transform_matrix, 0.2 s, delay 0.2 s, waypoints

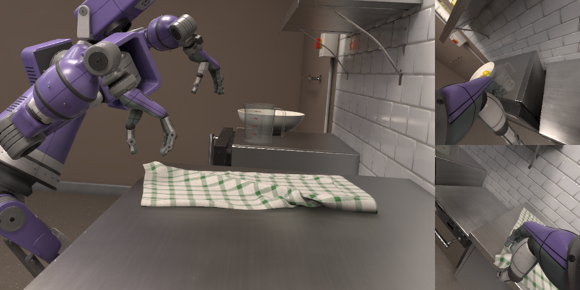R 11 -452 960, 0 0 -100, 87 -50 0, 50, tips 15 15 124, 21 79 125, 4 79 125, -12 79 122. L 475 -96 1073, 0 0 -100, -100 0 0, 96, tips 15 12 123, 21 -106 124, 4 -106 125, -13 -107 122. Camera -613 -1390 1144, 66 74 -15, 75 -66 6
right matrix: 0.501 0.866 0.000 0.011 0.866 -0.501 -0.005 -0.452 -0.004 0.003 -1.000 0.960; gripper: 0.050; thumb: 0.015 0.015 0.124; index: 0.021 0.079 0.125; middle: 0.004 0.079 0.125; ring: -0.012 0.079 0.122
left matrix: 0.001 -1.000 -0.001 0.475 -1.000 -0.001 0.000 -0.096 0.000 0.001 -1.000 1.073; gripper: 0.096; thumb: 0.015 0.012 0.123; index: 0.021 -0.106 0.124; middle: 0.004 -0.106 0.125; ring: -0.013 -0.107 0.122

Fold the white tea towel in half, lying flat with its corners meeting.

right matrix: 0.616 0.788 0.000 0.001 0.788 -0.616 -0.005 -0.509 -0.004 0.003 -1.000 0.970; gripper: 0.038; thumb: 0.015 0.021 0.124; index: 0.021 0.073 0.125; middle: 0.004 0.073 0.125; ring: -0.012 0.072 0.122
left matrix: 0.001 -1.000 -0.001 0.475 -1.000 -0.001 0.000 -0.096 0.000 0.001 -1.000 1.074
